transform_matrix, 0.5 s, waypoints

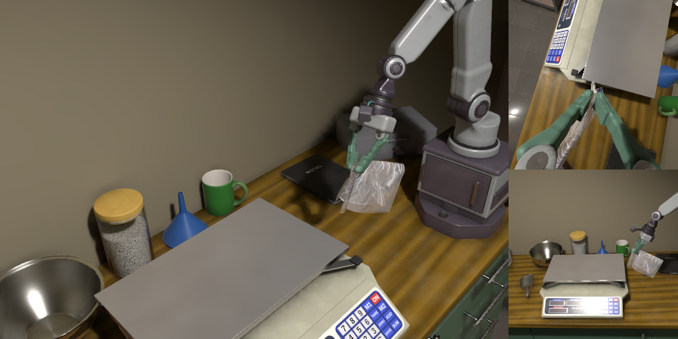R 393 -89 299, 46 1 -89, 2 -100 0, 2. Camera 1148 411 844, -57 -63 -52, -72 69 -4
matrix: 0.889 0.018 0.458 0.393 0.017 -1.000 0.007 -0.089 0.458 0.001 -0.889 0.299; gripper: 0.002

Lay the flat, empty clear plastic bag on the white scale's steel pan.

matrix: 0.873 0.017 0.487 0.419 0.014 -1.000 0.011 -0.119 0.487 -0.003 -0.873 0.318; gripper: 0.004
